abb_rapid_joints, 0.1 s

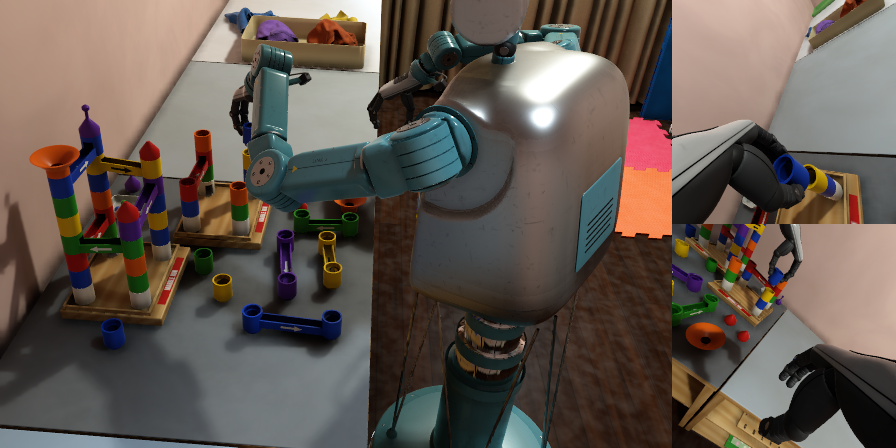R joints 69 73 -69 127 62 -55 28, 460 -251 899, 0 0 -100, 87 50 0, 57, tips 15 11 124, 21 82 126, 4 83 126. L joints 68 11 -44 85 28 -90 33, 626 72 940, -1 1 -100, -98 17 1, 31, tips 15 -22 124, 21 -69 126, 4 -67 125. Torso joints 256. Base. Camera -381 1066 1663, 50 -66 -57, -78 -63 4
T_ROB_R: MoveAbsJ [69.3,72.6,-68.5,127.0,61.6,-55.4,28.4], vmax, fine, tool0;
T_ROB_R: g_MoveTo 57.0;
T_ROB_R: Set_thumb [14.9,10.6,124.3];
T_ROB_R: Set_index [21.3,82.5,125.5];
T_ROB_R: Set_middle [3.9,82.7,125.7];
T_ROB_L: MoveAbsJ [68.5,11.3,-44.2,84.6,27.8,-90.0,33.3], vmax, fine, tool0;
T_ROB_L: g_MoveTo 30.8;
T_ROB_L: Set_thumb [15.5,-22.2,124.1];
T_ROB_L: Set_index [20.6,-69.0,125.5];
T_ROB_L: Set_middle [4.0,-67.0,125.1];
Set_torso [255.7];
Set_base [0.0,0.0,0.0];

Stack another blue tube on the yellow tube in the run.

T_ROB_R: MoveAbsJ [69.3,72.7,-68.5,127.0,61.7,-55.3,28.4], vmax, fine, tool0;
T_ROB_R: g_MoveTo 57.2;
T_ROB_R: Set_thumb [14.9,9.9,124.3];
T_ROB_R: Set_index [21.3,82.1,125.6];
T_ROB_R: Set_middle [4.2,82.9,125.7];
T_ROB_L: MoveAbsJ [68.2,10.3,-44.7,81.8,26.8,-87.2,33.0], vmax, fine, tool0;
T_ROB_L: g_MoveTo 16.2;
T_ROB_L: Set_thumb [16.4,-37.5,120.3];
T_ROB_L: Set_index [20.1,-58.6,123.2];
T_ROB_L: Set_middle [4.3,-61.9,123.4];
Set_base [0.0,-0.1,0.0];
